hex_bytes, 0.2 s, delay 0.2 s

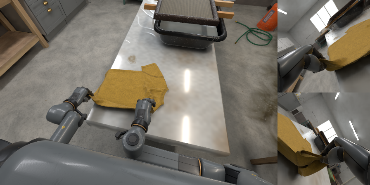R 45 547 278, 42 74 52, -2 -57 82, 0, tips 16 42 124, 24 53 125, 6 51 126, -13 48 121. L -279 622 377, 9 91 41, -15 42 -89, 0, tips 16 -47 122, 24 -56 126, 6 -45 124, -13 -47 121. Base. Head 12 57. Camera 1402, 0 84 54, 100 0 0

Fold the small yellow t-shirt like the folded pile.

7F68928228A67FC7FBFFF8008008008008008008008008008008008007F77CC7F9764803805FFF800800800800800800800800800800800800800800800800800
